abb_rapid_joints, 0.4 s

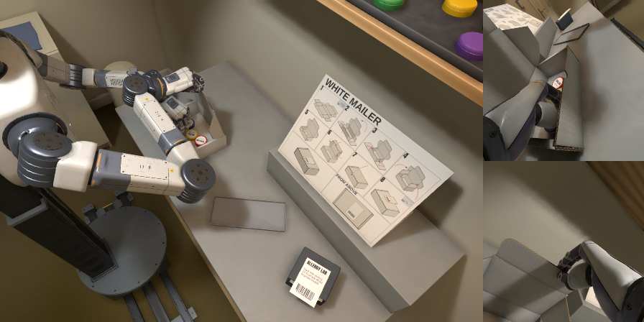R joints 57 27 -74 129 -9 -102 75, 527 -49 277, 59 -3 -81, 80 -4 59, 0, tips 15 40 124, 23 54 125, 7 54 125, -9 41 57, -21 41 53. L joints 24 31 -46 101 60 -56 -31, 468 42 19, 5 -13 -99, -33 93 -14, 3, tips 15 -38 124, 24 -56 126, 7 -56 125, -10 -40 66, -21 -39 59. Torso joints 745. Base. Camera 192 -782 997, 33 46 -82, 82 -57 0
T_ROB_R: MoveAbsJ [57.3,26.9,-73.7,129.1,-9.0,-101.8,74.7], vmax, fine, tool0;
T_ROB_R: g_MoveTo 0.0;
T_ROB_R: Set_thumb [14.8,39.9,123.8];
T_ROB_R: Set_index [22.8,53.5,125.4];
T_ROB_R: Set_middle [6.6,53.6,125.2];
T_ROB_R: Set_ring [-9.4,40.7,57.4];
T_ROB_R: Set_little [-21.3,40.6,52.5];
T_ROB_L: MoveAbsJ [24.4,31.0,-45.9,101.3,60.2,-55.8,-30.9], vmax, fine, tool0;
T_ROB_L: g_MoveTo 2.7;
T_ROB_L: Set_thumb [14.9,-38.4,124.5];
T_ROB_L: Set_index [23.8,-56.3,125.7];
T_ROB_L: Set_middle [6.5,-55.9,125.3];
T_ROB_L: Set_ring [-9.7,-40.0,66.5];
T_ROB_L: Set_little [-21.5,-39.2,59.4];
Set_torso [744.7];
Set_base [0.0,0.0,0.0];

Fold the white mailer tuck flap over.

T_ROB_R: MoveAbsJ [53.9,27.2,-81.9,132.2,-22.0,-104.0,78.3], vmax, fine, tool0;
T_ROB_R: g_MoveTo 0.4;
T_ROB_R: Set_thumb [16.1,52.1,119.1];
T_ROB_R: Set_index [21.8,46.5,122.4];
T_ROB_R: Set_middle [5.5,46.6,121.4];
T_ROB_R: Set_ring [-10.2,42.4,56.2];
T_ROB_R: Set_little [-21.3,41.5,50.7];
T_ROB_L: MoveAbsJ [24.0,30.5,-46.3,99.3,60.7,-54.8,-32.5], vmax, fine, tool0;
T_ROB_L: g_MoveTo 10.4;
T_ROB_L: Set_thumb [12.6,-31.0,125.9];
T_ROB_L: Set_index [24.0,-56.6,125.4];
T_ROB_L: Set_middle [6.5,-55.7,124.7];
T_ROB_L: Set_little [-20.9,-39.3,59.0];
Set_base [0.0,0.2,0.0];
